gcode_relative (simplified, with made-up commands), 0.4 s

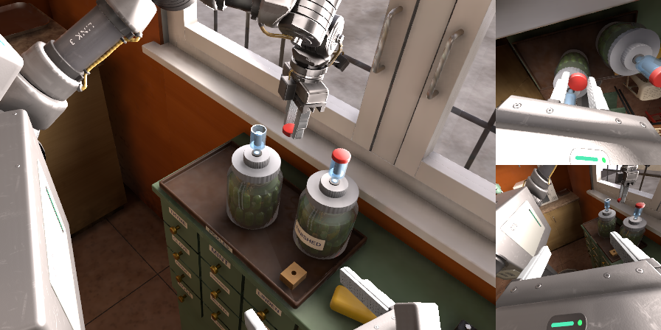R 380 -227 383, -7 94 -32, 100 7 0, 110. L 596 187 254, -9 0 -100, -7 -100 0, 33. Camera 214 -415 803, 31 66 -69, 92 -39 5

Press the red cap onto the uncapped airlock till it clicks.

T2 G91 G1 X-50.3 Y6.7 Z26.3 A-0.1 B0.1 C-10.5 S23.9
